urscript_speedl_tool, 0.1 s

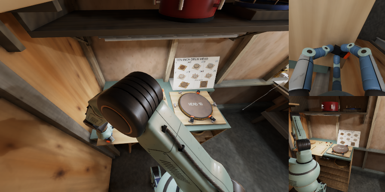R -233 673 207, 0 100 -1, -19 0 -98, 22, tips 0 -18 146, 17 9 146, -17 9 146. Base. Head -5 50. Camera 707, 0 77 64, 100 0 0

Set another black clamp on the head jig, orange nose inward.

speedl(in_tool([0.167, -0.091, -0.134, 0.00, -0.01, 0.22]), a=5)
rq_move(243)
set_thumb([0.000, 0.000, 0.000])
set_index([0.000, 0.000, 0.000])
set_middle([0.000, 0.000, 0.000])
set_base([0.000, 0.000, 0.00])
set_head([0.00, 0.00])
